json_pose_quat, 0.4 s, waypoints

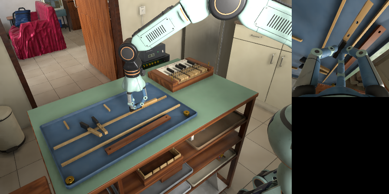R 477 425 899, 0 0 -100, -100 -1 0, 7, tips 0 -15 146, 6 7 144, -6 7 145. Base. Camera -158 784 1415, 70 -46 -55, -57 -82 -5
{"arm": {"position": [0.477, 0.425, 0.899], "rotation": [0.001, 0.712, -0.703, 0.000], "gripper": 0.007, "thumb": [0.000, -0.015, 0.146], "index": [0.006, 0.007, 0.144], "middle": [-0.006, 0.007, 0.145]}, "base": [0.000, 0.000, 0.000]}

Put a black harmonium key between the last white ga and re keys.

{"arm": {"position": [0.514, 0.333, 0.941], "rotation": [-0.001, 0.615, -0.788, 0.004], "gripper": 0.000, "thumb": [0.000, -0.001, 0.139], "index": [0.000, -0.004, 0.138], "middle": [0.002, -0.006, 0.138]}}
